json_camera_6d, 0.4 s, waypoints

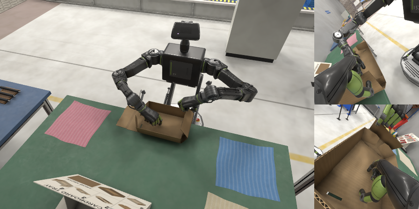R -23 117 1261, 4 69 72, 95 20 -25, 40, tips 16 11 117, 15 87 121, 6 44 74, -10 40 66, -22 39 59. L 180 33 1198, -2 66 75, 96 23 -17, 25, tips 17 -19 106, 17 -74 107, 6 -43 74, -10 -40 66, -21 -39 59. Base. Camera 1014, -2 -68 -73
{"right": {"position": [-0.023, 0.117, 1.261], "rotation": [0.317, -0.694, 0.647, 0.948, 0.202, -0.248], "gripper": 0.040, "thumb": [0.016, 0.011, 0.117], "index": [0.015, 0.087, 0.121], "middle": [0.006, 0.044, 0.074], "ring": [-0.010, 0.040, 0.066], "little": [-0.022, 0.039, 0.059]}, "left": {"position": [0.180, 0.033, 1.198], "rotation": [0.285, -0.717, 0.636, 0.958, 0.230, -0.170], "gripper": 0.025, "thumb": [0.017, -0.019, 0.106], "index": [0.017, -0.074, 0.107], "middle": [0.006, -0.043, 0.074], "ring": [-0.010, -0.040, 0.066], "little": [-0.021, -0.039, 0.059]}, "base": [0.000, 0.000, 0.000]}

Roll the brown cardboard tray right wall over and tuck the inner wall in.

{"right": {"position": [-0.024, 0.125, 1.272], "rotation": [0.312, -0.702, 0.640, 0.950, 0.224, -0.218], "gripper": 0.040, "thumb": [0.014, 0.011, 0.117], "index": [0.016, 0.087, 0.123], "middle": [0.006, 0.044, 0.075], "ring": [-0.010, 0.040, 0.065], "little": [-0.021, 0.039, 0.059]}, "left": {"position": [0.195, 0.033, 1.177], "rotation": [0.308, -0.714, 0.628, 0.951, 0.231, -0.203], "gripper": 0.025, "thumb": [0.017, -0.019, 0.106], "index": [0.017, -0.074, 0.107], "middle": [0.006, -0.043, 0.075], "ring": [-0.010, -0.040, 0.067], "little": [-0.021, -0.039, 0.060]}, "base": [0.000, 0.000, -0.001]}
